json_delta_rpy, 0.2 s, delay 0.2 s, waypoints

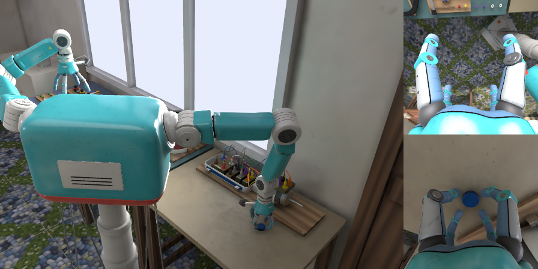R 108 -577 29, 0 1 -100, 74 -67 0, 50, tips 0 -32 123, 31 0 123, 0 31 123, -31 0 123. L 406 259 474, 1 0 -100, 0 -100 0, 126, tips 0 73 123, 73 0 123, 0 -73 123, -73 0 123. Base. Camera -930 -368 1046, 86 4 -50, 5 -100 2

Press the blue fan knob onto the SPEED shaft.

{"right": {"position": {"x": -0.2, "y": 0.0, "z": -16.7}, "thumb": {"thumb_x": 0.0, "thumb_y": -0.1, "thumb_z": 0.0}, "index": {"index_x": 0.1, "index_y": 0.0, "index_z": -0.1}, "middle": {"middle_x": 0.0, "middle_y": -0.3, "middle_z": -0.1}, "ring": {"ring_x": -0.1, "ring_y": 0.0, "ring_z": -0.1}}, "left": {"position": {"x": 0.2, "y": -0.1, "z": -0.1}, "rotation": {"roll": 0.0, "pitch": 0.4, "yaw": 0.0}}}
